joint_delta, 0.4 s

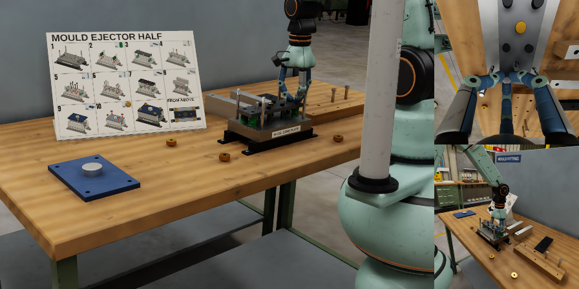R joints 10 15 122 0 40 18, 387 -75 1013, -2 -1 -100, 88 -48 -1, 10, tips 0 -12 145, 11 7 145, -12 7 146. Torso joints 318. Base. Camera -540 973 1380, 72 -60 -35, -63 -78 4

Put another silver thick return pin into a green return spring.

R500500500500500500507t500495500i504502500m496502500 B500500500
